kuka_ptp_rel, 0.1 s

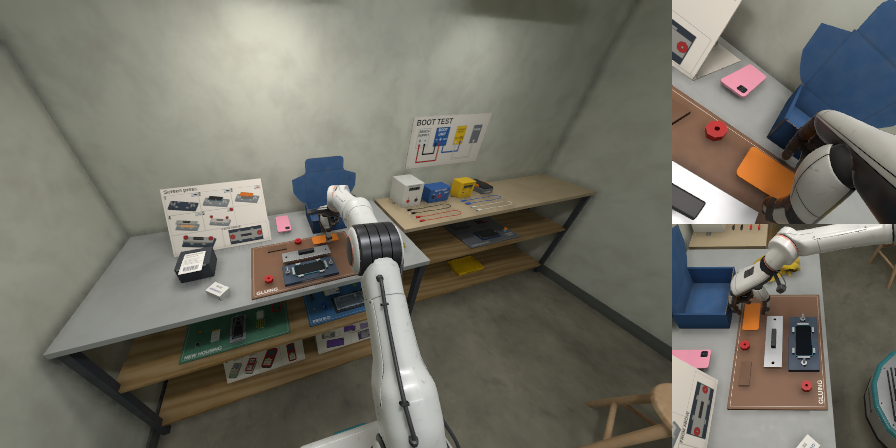R joints 5 47 60 -3 42 -24, 880 -33 44, -1 0 -100, 100 6 -1, 44, tips 22 21 177, 21 111 178, 9 62 105, -14 57 94, -30 55 85. Torso joints 391. Camera 29 134 677, 81 -21 -55, -25 -97 0

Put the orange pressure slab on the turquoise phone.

PTP_REL {A1 -0.06, A2 -0.06, A3 0.40, A4 0.12, A5 -0.40, A6 0.12}
GRIP(43.7)
